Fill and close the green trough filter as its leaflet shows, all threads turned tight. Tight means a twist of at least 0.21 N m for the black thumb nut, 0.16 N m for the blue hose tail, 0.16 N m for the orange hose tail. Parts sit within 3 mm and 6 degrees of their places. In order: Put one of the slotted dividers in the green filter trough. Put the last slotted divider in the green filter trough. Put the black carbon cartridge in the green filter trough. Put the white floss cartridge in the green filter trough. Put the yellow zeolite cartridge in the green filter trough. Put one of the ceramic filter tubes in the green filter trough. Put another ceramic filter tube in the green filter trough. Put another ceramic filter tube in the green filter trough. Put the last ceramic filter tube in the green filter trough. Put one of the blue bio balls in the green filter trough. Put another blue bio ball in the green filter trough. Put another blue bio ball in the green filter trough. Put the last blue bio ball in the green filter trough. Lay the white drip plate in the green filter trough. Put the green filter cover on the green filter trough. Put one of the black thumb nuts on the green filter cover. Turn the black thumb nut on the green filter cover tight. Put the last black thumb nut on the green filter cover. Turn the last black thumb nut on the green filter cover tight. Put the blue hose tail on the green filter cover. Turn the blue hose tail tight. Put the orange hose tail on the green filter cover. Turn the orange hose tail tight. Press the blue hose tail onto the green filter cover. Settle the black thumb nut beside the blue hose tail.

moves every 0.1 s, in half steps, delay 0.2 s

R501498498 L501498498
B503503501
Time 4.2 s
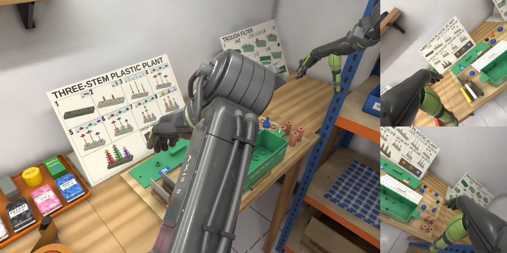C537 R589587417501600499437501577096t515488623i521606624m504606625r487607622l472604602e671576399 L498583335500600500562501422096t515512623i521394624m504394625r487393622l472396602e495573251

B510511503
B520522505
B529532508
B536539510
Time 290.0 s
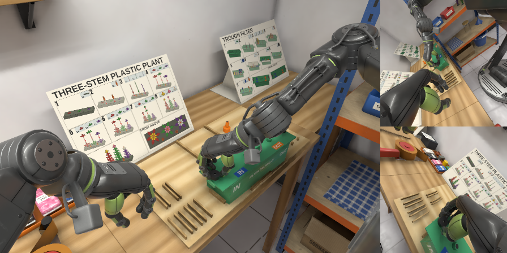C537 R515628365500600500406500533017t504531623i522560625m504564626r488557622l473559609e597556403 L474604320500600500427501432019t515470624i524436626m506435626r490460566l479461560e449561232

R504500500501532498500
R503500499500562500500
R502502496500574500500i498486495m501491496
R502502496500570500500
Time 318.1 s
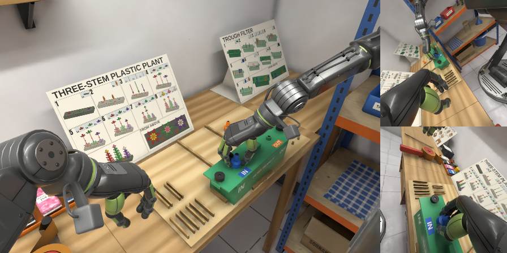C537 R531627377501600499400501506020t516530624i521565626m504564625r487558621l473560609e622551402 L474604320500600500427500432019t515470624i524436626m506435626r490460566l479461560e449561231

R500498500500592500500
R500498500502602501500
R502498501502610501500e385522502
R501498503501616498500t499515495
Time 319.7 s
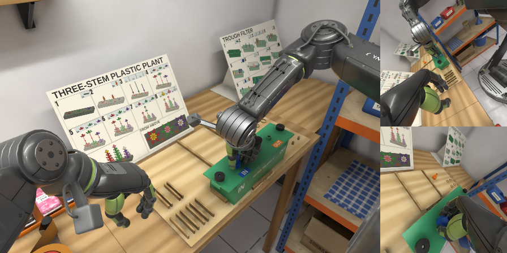C537 R530627378501600500542499591021t515528624i522564626m503564626r487558621l473560609e575552397 L474604320500600500427501432019t515470624i524436626m506435626r490460566l479461560e449560231

R504492500500392500500t500494500i500506500m500506500r500509500l499512500
R504492497500384500500r500510500l500510500e590468523
R504496497499384502500t500498500r500509500l500508500e606474518 Le501508503
R504498497499384502500i499501500r500505500
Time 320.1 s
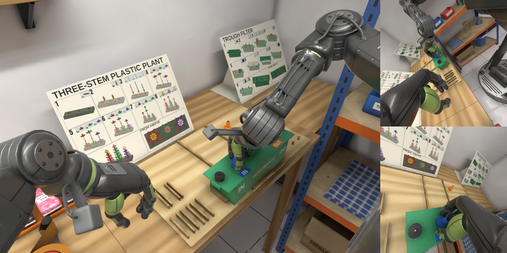C537 R530626378501600500483500599032t514523624i522569626m503570625r487565621l472568609e583548399 L474604320500600500427501432019t515470624i524436626m506435626r490460566l479461560e449560231

R504498497498384499500t501501500e620486505
R504496497500386500500e602476496
R503496499499406502500
R502496501498436504500
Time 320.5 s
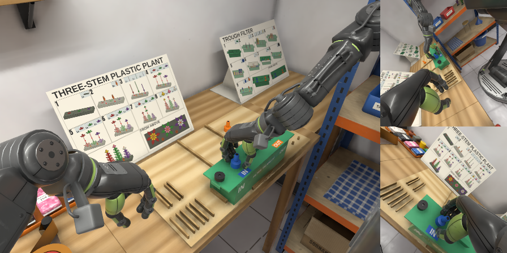C537 R531626377502600500415502552034t515522624i521571626m503571625r487571621l473574609e606543402 L474604320500600500427500432019t515470624i524436626m506435626r490460566l479461560e449561231

R500498500499456502500
R500498500500462500500e490460490
R503498499498462499500e480454487
R503498499498462499500e484468491
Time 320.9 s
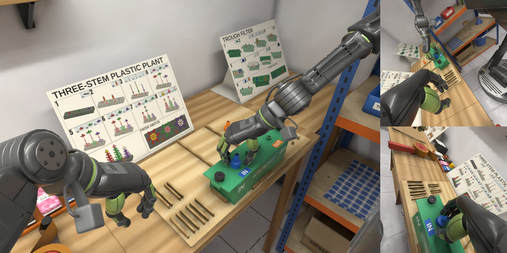C537 R531626377501600500400501508034t515522624i521571626m503571625r487571621l473574609e615538400 L474604320500600500427500432019t515470624i524436626m506435626r490460566l479461560e449561231

R503498499500464500500e492488498
R502498501502466501500e499504502
R502500501500466500500e511526508
R503498499500466500500
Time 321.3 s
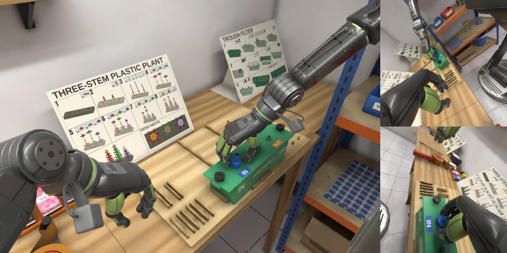C537 R531626377501600500402501481034t515522624i521571626m503571625r487571621l473574609e613532399 L474604320500600500427500432019t515470624i524436626m506435626r490460566l479461560e449561231

R504498497499466502500e528564515
R504498497499466502500e525566513
R504498500500466500500e513558509
R502498501501454498500e501564510
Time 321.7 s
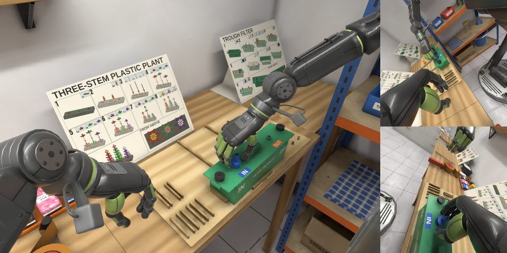C537 R531626377501600500410501457034t515522624i521571626m503571625r487571621l473574609e617540401 L474604320500600500427500432019t515470624i524436626m506435626r490460566l479461560e449561231

R502498501500430500500
R502500501498412499500
R500500500500398500500e419526506
R501498498500388500500
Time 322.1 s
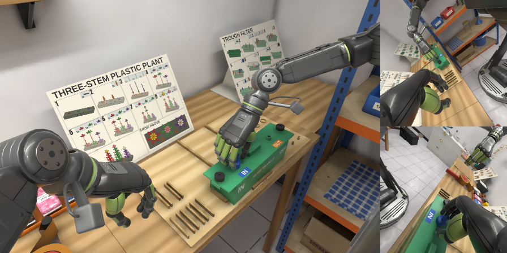C537 R531626378501600500435500424034t515522624i521571626m503571625r487571621l473574609e617553403 L474604320500600500427500432019t515470624i524436626m506435626r490460566l479461560e449561231

R501496498500382500500e392510494
R500498500500382500500
R500498500500382500500e395498480
R500498500501382498500e399480473
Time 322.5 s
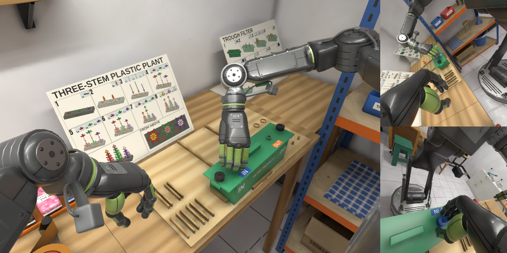C537 R531626378501600499512499401034t515522624i521571626m503571625r487571621l473574609e598558403 L474604320500600500427500432019t515470624i524436626m506435626r490460566l479461560e449561231

R501502503503382499500
R501504503504382500500e428490473
R502504501503384499500
R502502501503390499500e457482479
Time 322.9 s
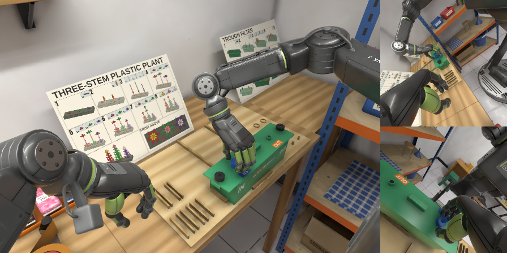C537 R531626378501600499577499437034t515522624i521571626m503571625r487571621l473574609e579556398 L474604320500600500427500432019t515470624i524436626m506435626r490460566l479461560e449561231

R502502501503430499500
hold
R504498502502496501500
hold
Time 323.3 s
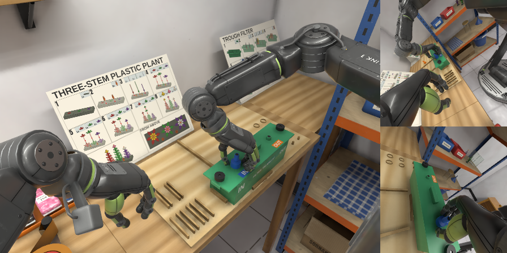C537 R530627378502600500600498505034t515522624i521571626m503571625r487571621l473574609e570554395 L474604320500600500427501432019t515470624i524436626m506435626r490460566l479461560e449561231

hold
Rt500506500i500493500m501494500r500494500l500494500
R503498499500502500500t500502500i500498500m501499500
Rt500507499i500496499m500498499r500494500l500494500
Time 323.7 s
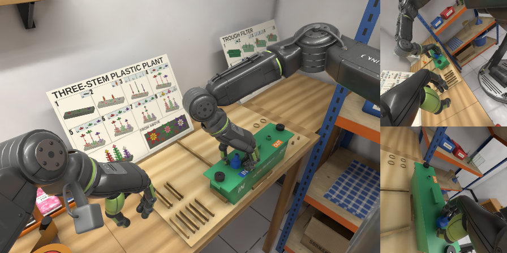C537 R530627378501600500600499506034t515523624i521571626m503571625r487571621l473574609e570553395 L474604320500600500427501432019t515470624i524436626m506435626r490460566l479461560e449561231

R503498499500502500500t500504500i500494500m500495500r500495500l500495500
Rt500501500i500495500m500495500r500495500l500495500
R503498499500510500500t500498500i500496500m500496500
R504500500501550503500t500502499m500500499r500496500l500496500
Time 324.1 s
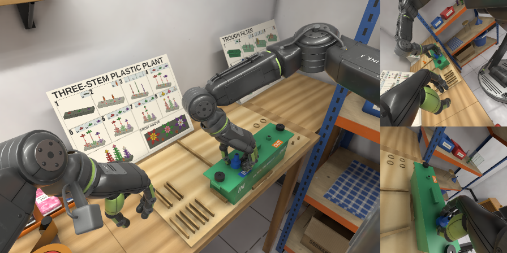C537 R530627378502600500600498505024t515527624i521565626m504566625r487564621l472566609e570553395 L474604320500600500427501432019t515470624i524436626m506435626r490460566l479461560e449561231

R504500500501592503500t501510498i500495498m500498499e525516513
R504500500499612502500t501516496i500492497m500496498
R504498500500616500500t501517495i499490497m500495498e554510522
R505498498500616500500m500494498
